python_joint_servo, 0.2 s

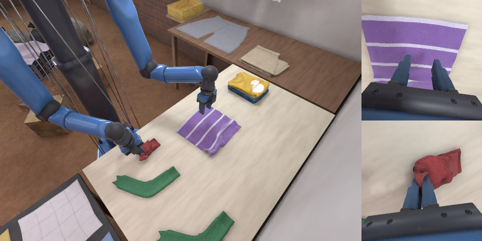R joints -27 -7 101 12 -83 38, 373 -15 775, 7 27 -96, 20 94 28, 10. L joints 22 8 99 0 -107 -22, 453 366 852, 0 0 -100, 0 100 0, 44. Torso joints 707. Base. Camera 833 -165 1566, -46 42 -78, 70 72 -2
right.servo_j([-0.469, -0.124, 1.760, 0.211, -1.450, 0.671])
right.gripper.move(0.010)
left.servo_j([0.382, 0.139, 1.732, -0.003, -1.866, -0.386])
left.gripper.move(0.044)
torso.move(0.707)
base.move(0.000, 0.000, 0.000)

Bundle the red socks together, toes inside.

right.servo_j([-0.550, -0.072, 1.752, 0.104, -1.559, 0.734])
right.gripper.move(0.006)
